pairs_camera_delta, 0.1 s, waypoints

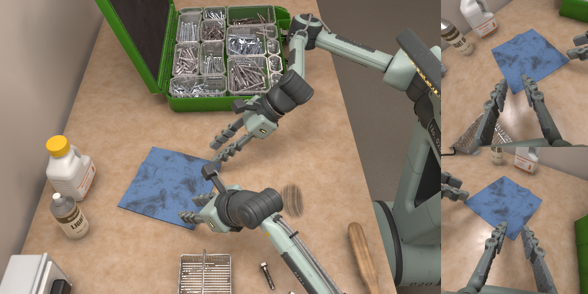R -3 8 975, -67 55 50, -13 -75 65, 34. L -60 134 871, -51 13 85, 63 -61 48, 34. Camera 1669, -5 -65 -76

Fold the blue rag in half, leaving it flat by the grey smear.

R: position x=-9 y=+25 z=+26 rotation rx=-0.1 ry=-0.5 rz=+0.1 | L: position x=-7 y=+18 z=+31 rotation rx=-0.1 ry=-0.4 rz=+0.3
